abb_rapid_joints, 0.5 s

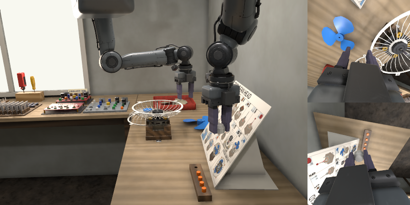R joints 77 76 -123 125 -52 -27 -139, 250 -360 207, 0 0 -100, -100 2 0, 30. L joints -3 -5 -4 100 -34 -100 -52, 402 150 173, 0 0 -100, -100 -1 0, 51. Torso joints 595. Base. Camera -157 -940 473, 33 91 -26, 94 -35 -4
T_ROB_R: MoveAbsJ [76.8,76.4,-123.0,125.1,-51.6,-27.1,-138.8], vmax, fine, tool0;
T_ROB_R: g_MoveTo 30.1;
T_ROB_L: MoveAbsJ [-2.5,-5.5,-3.6,100.3,-34.3,-100.0,-52.1], vmax, fine, tool0;
T_ROB_L: g_MoveTo 50.8;
Set_torso [594.8];
Set_base [0.0,0.0,0.0];

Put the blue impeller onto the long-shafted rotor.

T_ROB_R: MoveAbsJ [76.8,76.5,-123.0,125.1,-51.6,-27.0,-138.8], vmax, fine, tool0;
T_ROB_R: g_MoveTo 0.4;
T_ROB_L: MoveAbsJ [13.3,1.2,-9.3,71.7,-30.1,-83.6,-50.6], vmax, fine, tool0;
